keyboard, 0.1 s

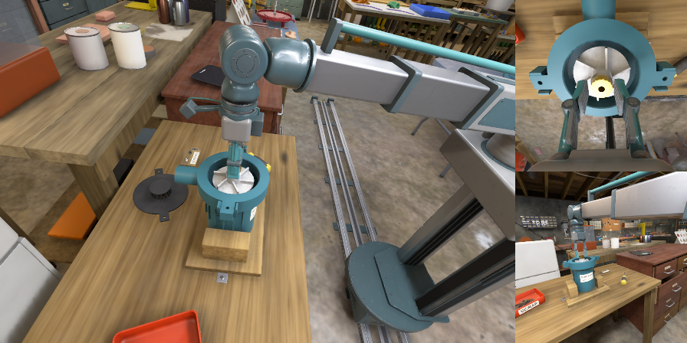R -9 364 400, 0 100 0, 6 0 100, 36. Base. Camera 607, 8 69 72, 99 -11 0

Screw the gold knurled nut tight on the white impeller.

> x36
